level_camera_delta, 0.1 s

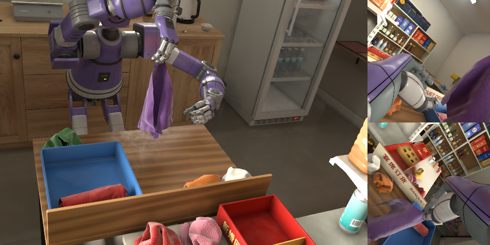R -1 496 1200, -27 95 -16, 52 0 -86, 0, tips 14 43 125, 20 51 126, 4 50 126, -12 47 122. L 134 714 1241, -81 15 -56, -49 34 80, 28, tips 15 -25 124, 21 -69 125, 4 -68 125, -13 -69 122. Base. Camera 927, 8 52 85, 99 -16 0

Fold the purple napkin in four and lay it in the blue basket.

R500500499500512500500t503519493i499488495m501495497r500500500 L496502493494497500501t500500500m500500500r500500500 B500500500
